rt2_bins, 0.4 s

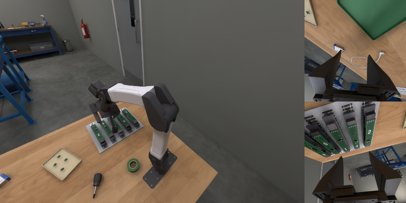R 409 -243 983, 54 2 -84, 12 99 9, 75. L 350 315 985, 40 -10 -91, -38 89 -26, 75. Camera -101 -63 1507, 53 -57 -63, -73 -68 0

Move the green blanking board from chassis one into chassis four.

1 128 128 128 128 128 128 2 128 128 128 128 128 128 0
